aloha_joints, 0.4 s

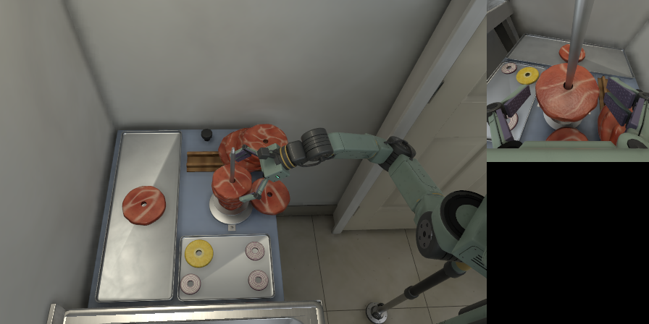R joints 55 64 -69 129 -116 69 11, 731 169 165, 55 61 -57, 78 -63 8, 120. Torso joints 612. Base. Camera 388 591 1089, 33 -43 -84, -75 -66 4
[0.958, 1.110, -1.208, 2.256, -2.027, 1.207, 0.198, 1.00, 0.612, 0.000, 0.000, 0.000]

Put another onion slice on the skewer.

[1.046, 1.106, -1.151, 2.425, -1.933, 1.249, 0.244, 0.66, 0.612, 0.000, 0.000, 0.000]
